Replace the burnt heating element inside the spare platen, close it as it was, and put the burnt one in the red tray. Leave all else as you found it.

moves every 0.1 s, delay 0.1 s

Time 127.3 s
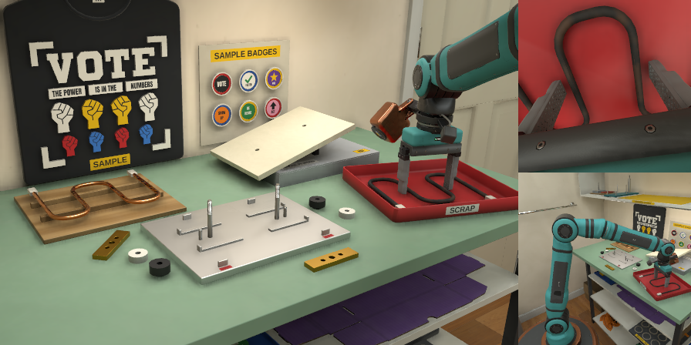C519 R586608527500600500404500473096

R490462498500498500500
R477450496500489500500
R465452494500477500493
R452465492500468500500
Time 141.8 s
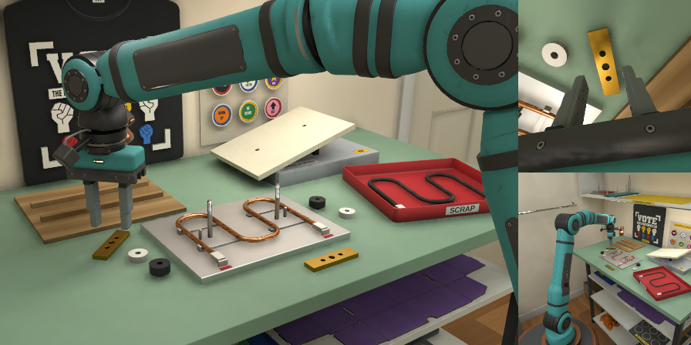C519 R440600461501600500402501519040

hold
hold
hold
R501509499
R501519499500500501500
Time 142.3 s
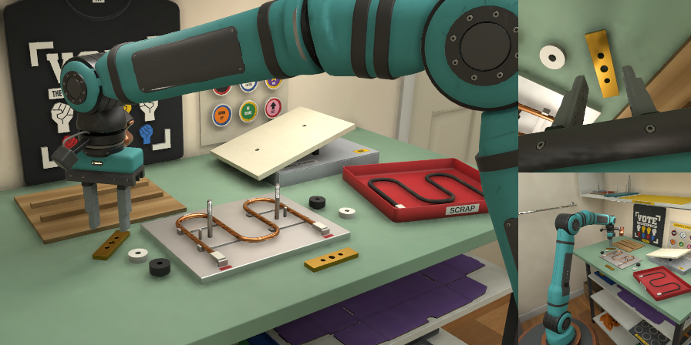C519 R440601461501600500402501519040

R501524500
R501522500
R501513500
hold
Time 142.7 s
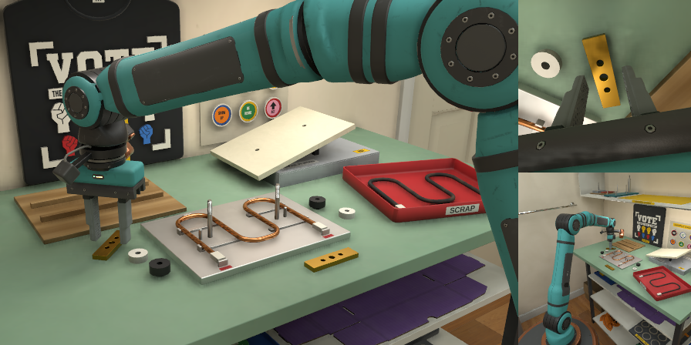C519 R440608461500600500402500519040

hold
hold
R501499500500500500460
hold
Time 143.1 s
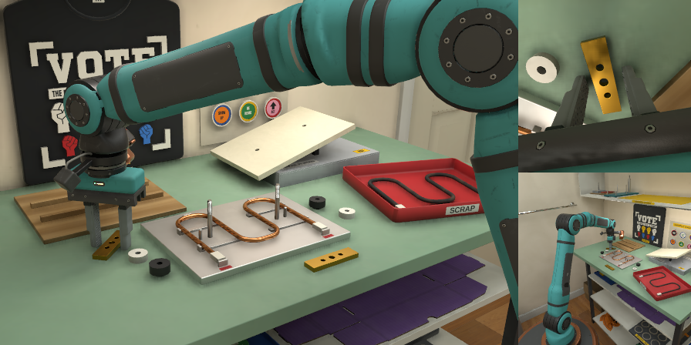C519 R440609461500600500402500519037

hold
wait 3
R508487500500504500500
R516475501500508500500
R526466502500515500500
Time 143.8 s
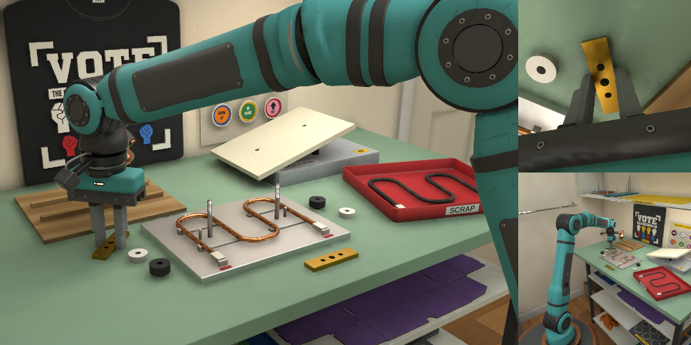C519 R441608461500600500402500521024

R533465503500519500500
R538470504500523500500
R540473504500524500500
R542475504500524500500
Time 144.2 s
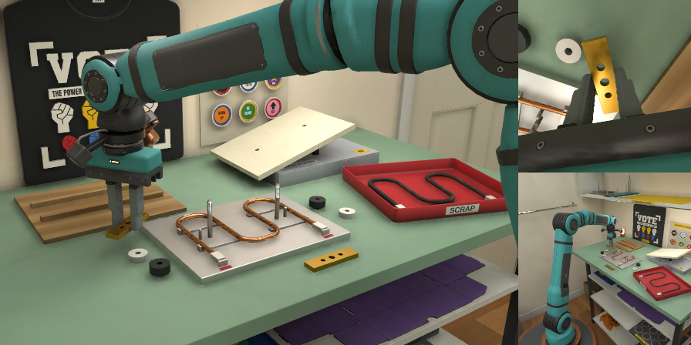C519 R450598463500600500408500539024

R542476504500524500500
R543477505500524500500
R543477504500525500500
R544478504500525499500
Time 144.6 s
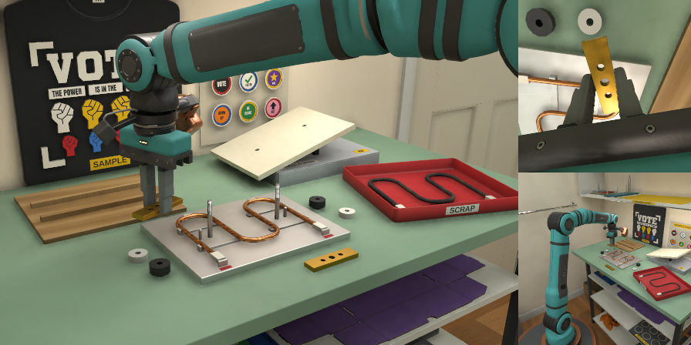C519 R463592464499600500421500562024

R543480504500524499500
R540488504500520499500
R535497503500516500500
R525501502500510500500
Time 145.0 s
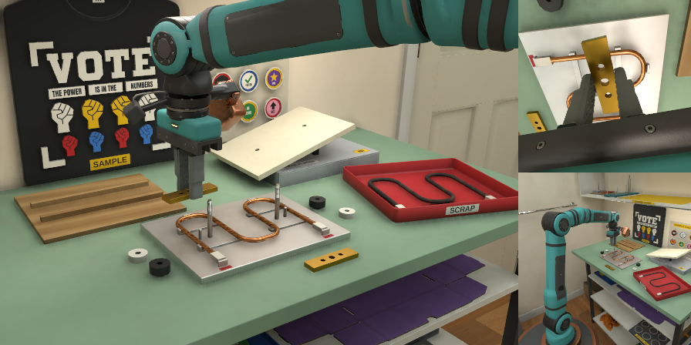C519 R475587465500600500439500579024

hold
hold
hold
hold
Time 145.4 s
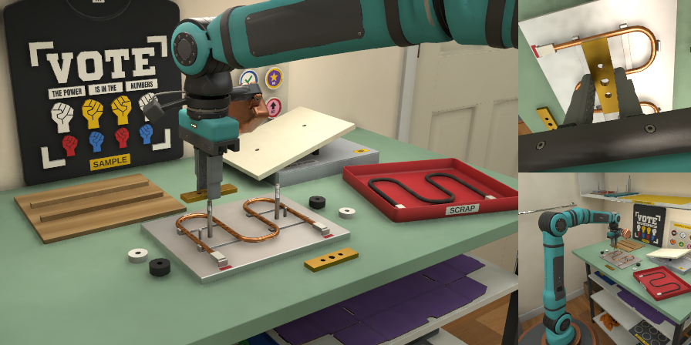C519 R480587466500600500444500583024

R500501499
R500504499
R500508499
R500510499
R501508499
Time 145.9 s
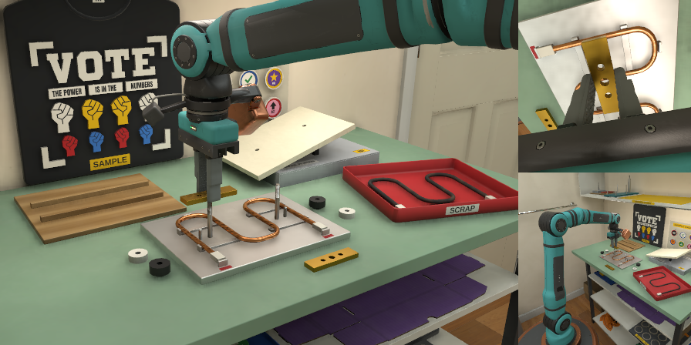C519 R479589466500600500444500583024

hold
hold
hold
hold
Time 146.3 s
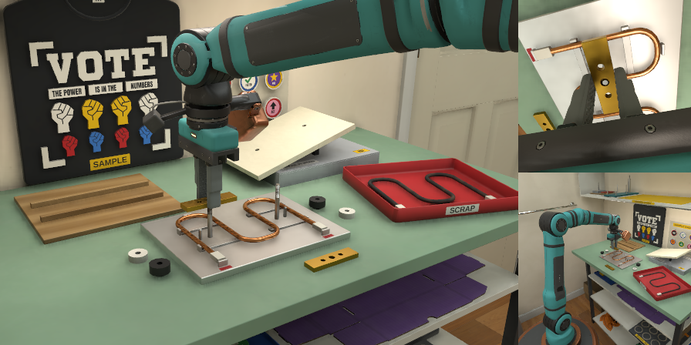C519 R480591466500600500444500583024

R500509499
R500519499
R500529499
R500531500
R501526499
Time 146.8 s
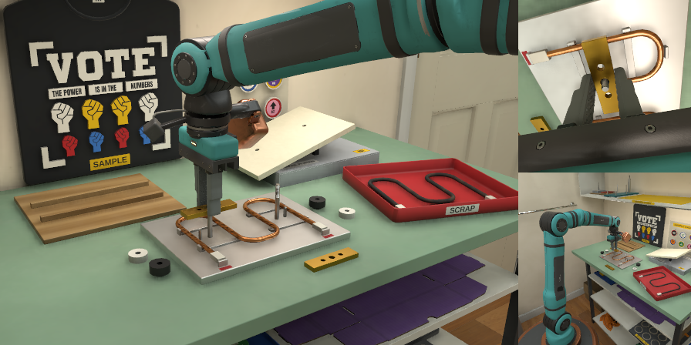C519 R480597466500600500444500583024

R500518499
R501509499
hold
hold
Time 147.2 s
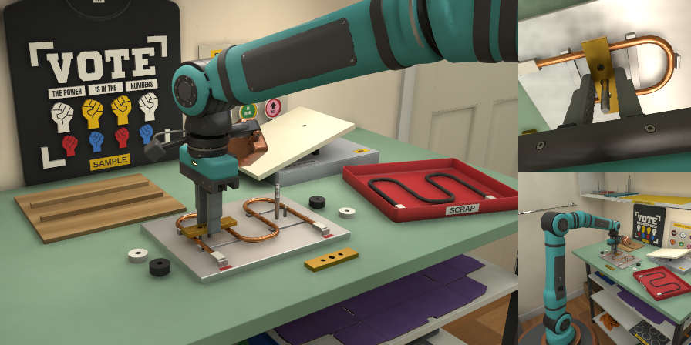C519 R480603466500600500444500583024

hold
R500499499500500500516
hold
hold
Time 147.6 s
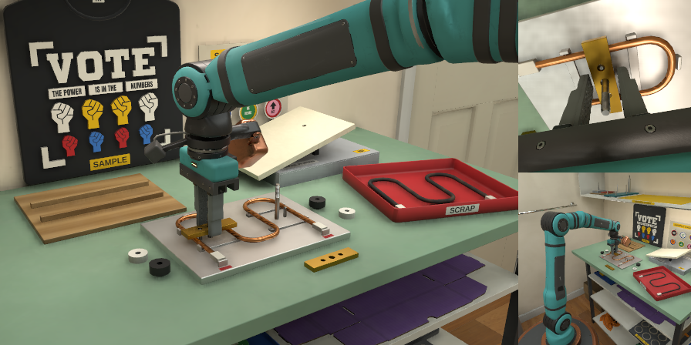C519 R479603465500600500444500583040

R501499500
R501489500
R501472500
R505455499
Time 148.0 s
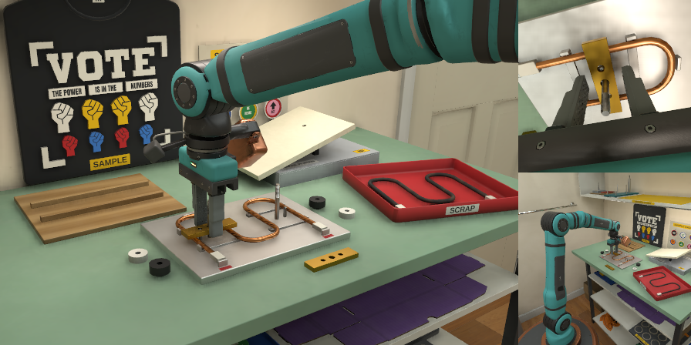C519 R479601466500600500444500583040

R512445497
R526452493
R543472487
R557493483
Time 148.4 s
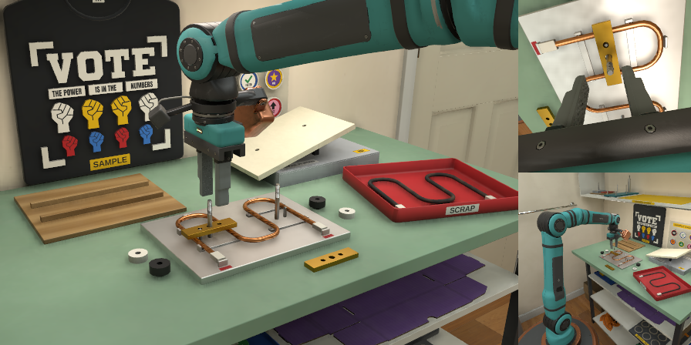C519 R485587464500600500444500583040

R565508481
R568516481
R568519480
R568520480
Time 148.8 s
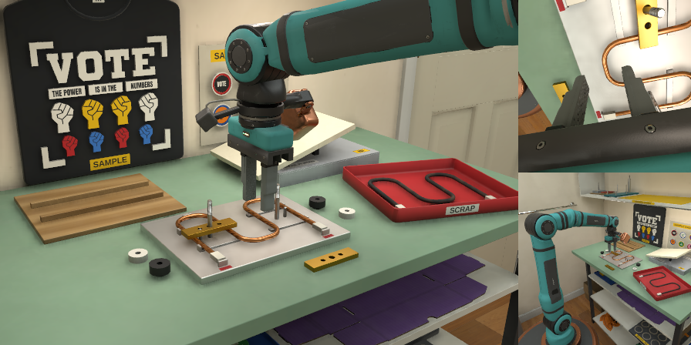C519 R505590459500600500444500583040

R568520480
R562521482
R551523485
R535521489
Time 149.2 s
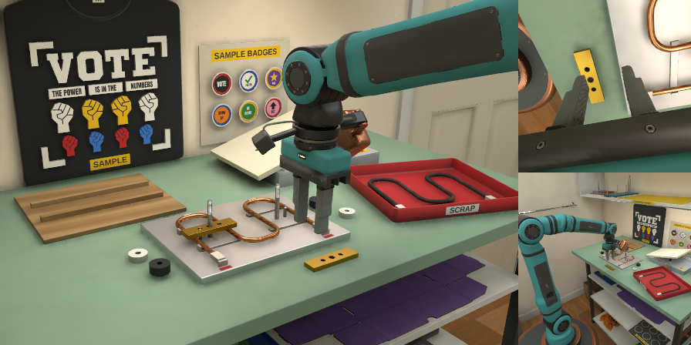C519 R524597453499600500444500583040

hold
R509507497
hold
hold
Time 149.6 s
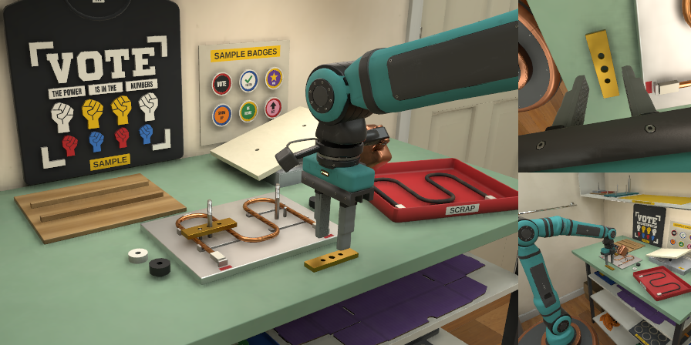C519 R529601452500600500444500583040

hold
R500509499
R500518499
R500524499
R500521500
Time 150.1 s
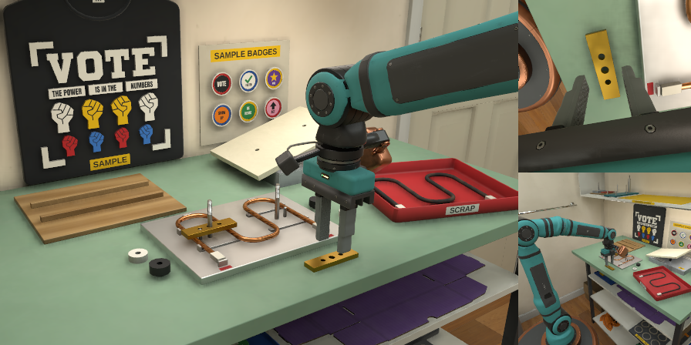C519 R529604452500600500444500583040

R501514500
hold
hold
hold
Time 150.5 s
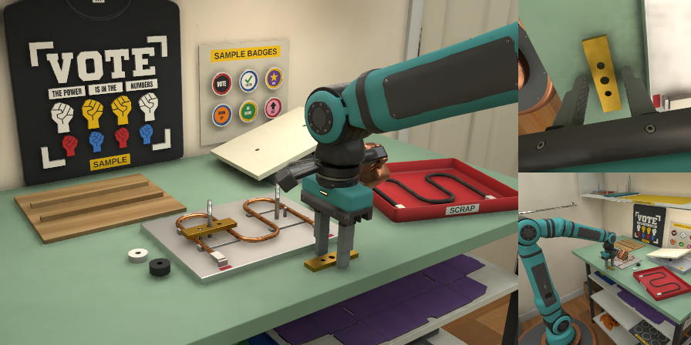C519 R529609452500600500444500583040

R500499499500500500460
hold
hold
hold
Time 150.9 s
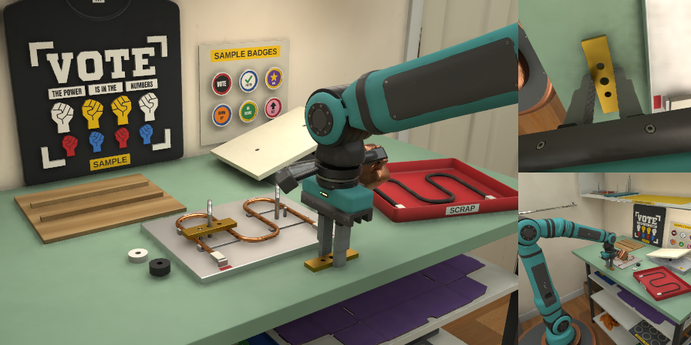C519 R529609452500600500444500583024

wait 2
R495487509
R488475520
R480464534
R474461543
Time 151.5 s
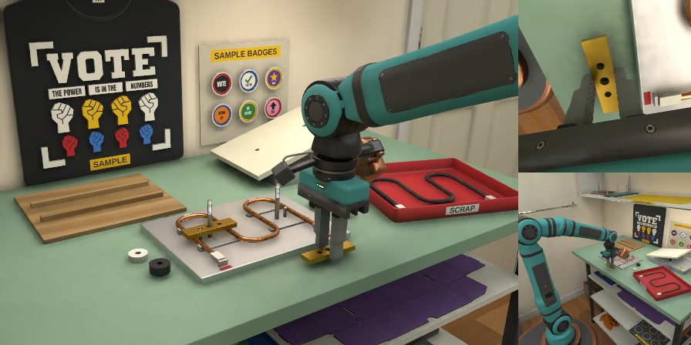C519 R526604456500600500444500583024

R470461548
R468462551
R467463552
R468465551
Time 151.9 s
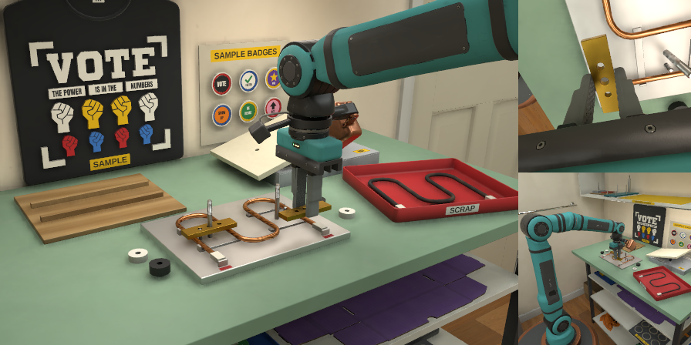C519 R516592471500600500444500583024

R473476545
R478489536
R486498523
hold
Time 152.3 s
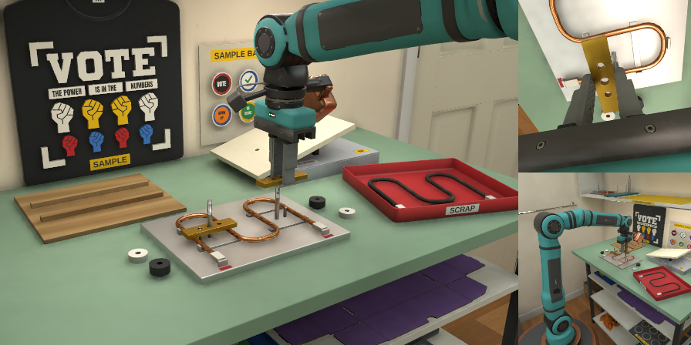C519 R509587484500600499444501583024

hold
hold
hold
R501501500
R501504499
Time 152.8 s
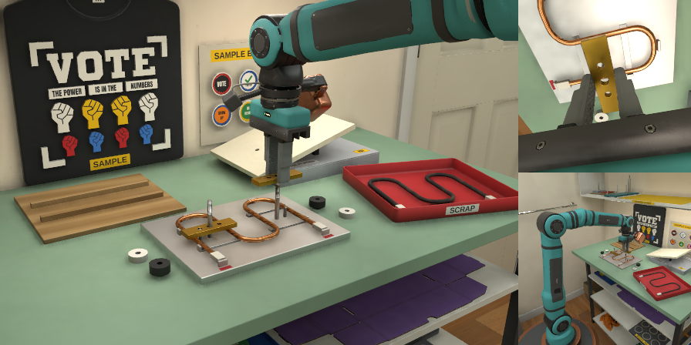C519 R508587485500600500444500583024

R501508499
R501510499
R500508499
hold
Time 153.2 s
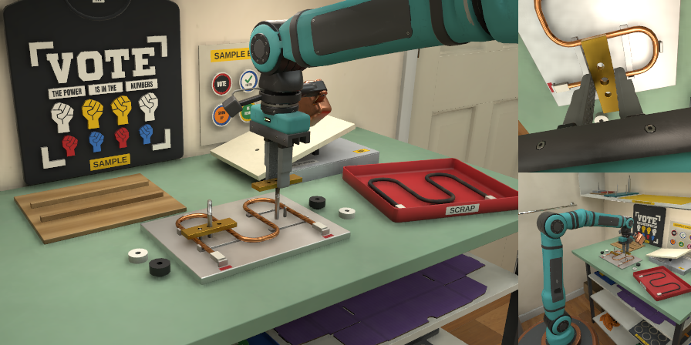C519 R508590485500600500444500583024

hold
hold
hold
R501509499
R501520499
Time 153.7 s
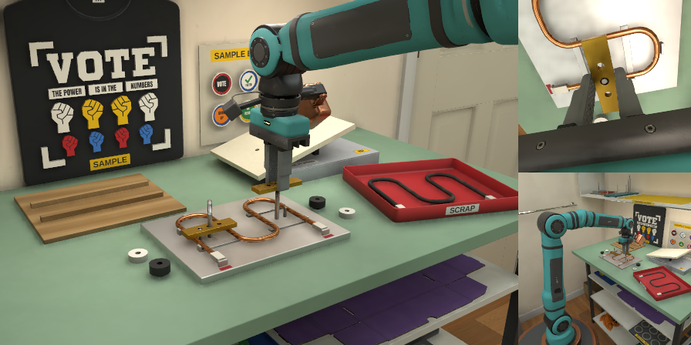C519 R508591485500600500444500583024

R501529499
R500532500
R500525499
R500517499
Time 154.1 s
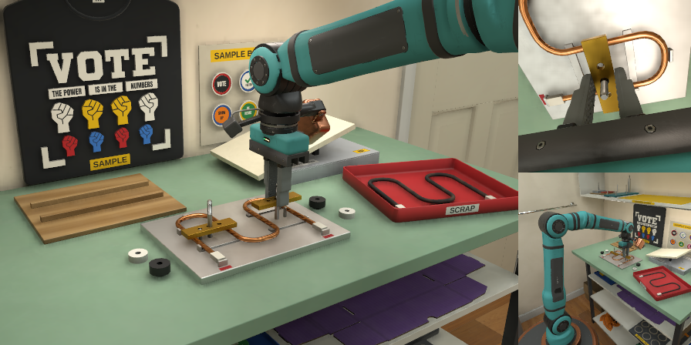C519 R508600485500600500444500583024

R501508499
hold
hold
hold
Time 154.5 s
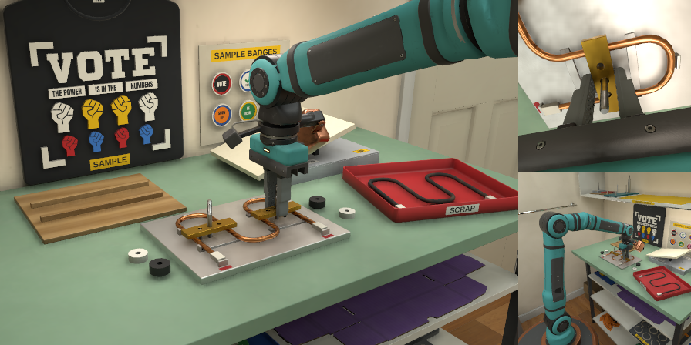C519 R508603485500600500444500583024

hold
R500499499500500500516
hold
hold
hold
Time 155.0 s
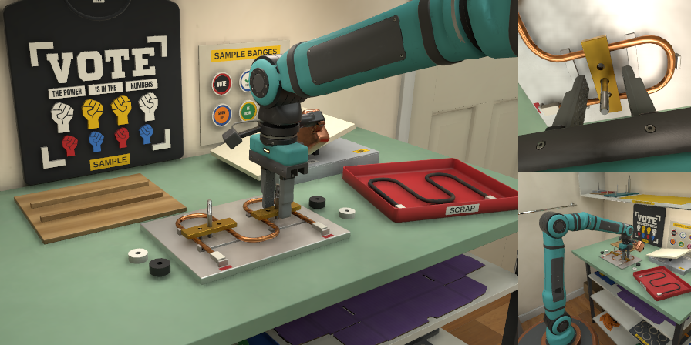C519 R508603485500600500444500583040

R501492500
R501479500
R501465500
R501455499
R504452503501498502500
